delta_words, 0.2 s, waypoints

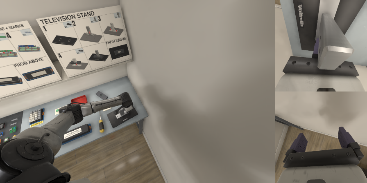R 245 794 -262, 48 63 60, 76 5 -65, 94. L -82 819 374, 0 100 0, -51 0 86, 8. Base. Head 40 56. Camera 863, 0 83 56, 100 0 0

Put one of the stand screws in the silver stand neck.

R right 0 L near 1 tipaway 0 close 8 B500500500 E500500
